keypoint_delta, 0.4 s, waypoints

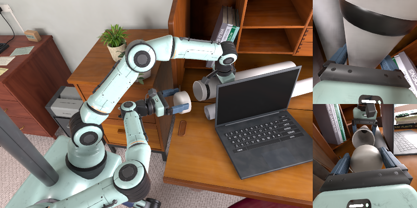R 28 616 599, 93 14 34, 34 0 -94, 90. L 214 632 669, 9 96 27, -30 -23 92, 88. Camera 726, -9 73 68, 99 12 0

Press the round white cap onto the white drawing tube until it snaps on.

R508501502502499492497501511 L500499500503502491497498509
